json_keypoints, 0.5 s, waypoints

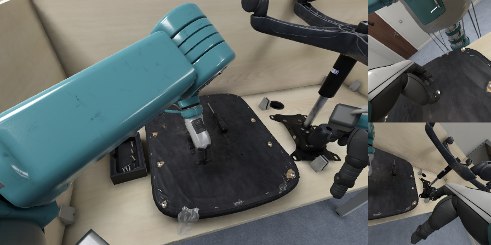R 427 -85 345, 0 0 -100, 100 0 0, 96, tips 15 -12 123, 21 106 124, 4 106 125. L 471 188 116, 0 0 -100, 48 88 -1, 29, tips 15 -25 124, 24 -68 126, 7 -69 125. Camera 148 43 595, 62 37 -69, 51 -86 0
{"right": {"points": [426.8, -85.2, 465.0, 368.8, -85.2, 345.0, 484.8, -85.2, 345.0], "thumb": [15.0, -12.0, 123.1], "index": [21.2, 105.6, 124.3], "middle": [4.0, 106.3, 125.3]}, "left": {"points": [471.1, 188.4, 235.6, 482.4, 209.3, 115.4, 459.0, 166.5, 115.7], "thumb": [15.3, -24.8, 124.5], "index": [23.5, -68.4, 125.7], "middle": [6.5, -68.7, 125.4]}}

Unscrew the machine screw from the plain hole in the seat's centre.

{"right": {"points": [426.7, -85.1, 465.0, 368.7, -85.2, 345.0, 484.7, -85.1, 345.0]}, "left": {"points": [475.2, 186.3, 202.5, 487.9, 207.4, 82.6, 463.6, 165.2, 82.5], "thumb": [15.3, -25.1, 124.0], "index": [23.5, -68.0, 125.2], "middle": [6.5, -68.1, 124.9]}}
